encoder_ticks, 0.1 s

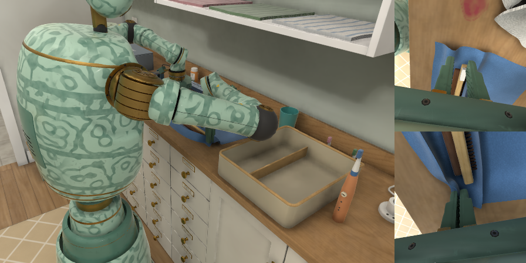R joints 82 32 -86 115 -143 111 -43, 416 -104 22, 0 0 -100, 100 -1 0, 2. L joints 101 35 -99 119 117 -98 24, 414 118 70, 0 0 -100, 100 0 0, 20. Torso joints 275. Base. Camera -200 -851 600, 52 70 -49, 81 -58 3
2981,2417,1066,3361,424,3313,1554,2,3202,2451,918,3404,3375,931,2320,20,275,0,0,2048

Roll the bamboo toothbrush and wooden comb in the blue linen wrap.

2948,2412,1053,3330,412,3283,1549,1,3193,2447,907,3388,3369,944,2301,20,293,0,0,2048
